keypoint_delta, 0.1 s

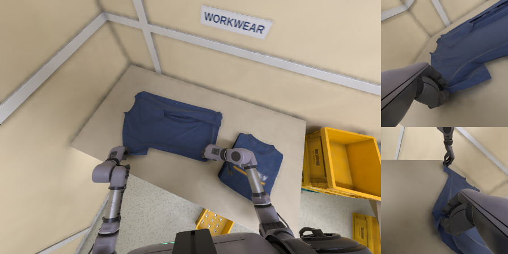R 102 774 110, -10 99 4, -95 -10 29, 0, tips 16 47 120, 22 61 125, 5 60 126, -11 55 122, -30 55 109. L -379 775 122, -1 100 3, 19 3 -98, 0, tips 16 -48 120, 22 -61 126, 5 -59 125, -11 -53 122, -30 -54 109. Base. Camera 802, 0 93 36, 100 0 0

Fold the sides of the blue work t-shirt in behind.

R497500490500500500500500500t505530481i498475489m500487494r500500499l500501500 L496500489500500500500500500t505470481i498526489m500512495r500501500l500500500 B500500500
